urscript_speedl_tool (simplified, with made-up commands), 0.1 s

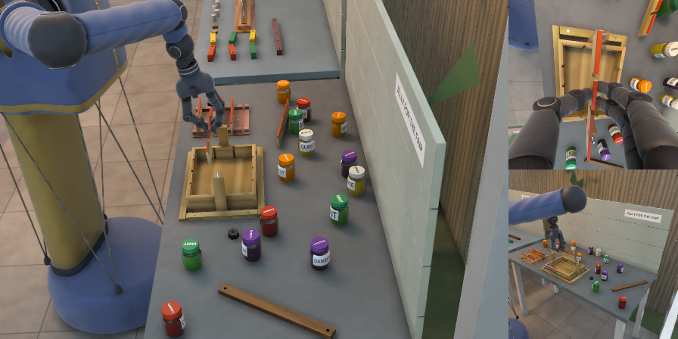R -197 988 1648, 20 98 2, 98 -20 2, 0, tips 0 -12 175, 15 11 177, -15 11 177. Base. Camera 1185, -4 58 82, 100 6 0

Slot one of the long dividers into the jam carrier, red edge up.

speedl(in_tool([-0.003, -0.041, 0.208, 0.05, -0.01, 0.01]), a=5)
rq_move(255)
set_thumb([0.000, 0.000, 0.000])
set_index([0.000, 0.000, 0.000])
set_middle([0.000, 0.000, 0.000])
set_base([0.000, 0.000, 0.00])
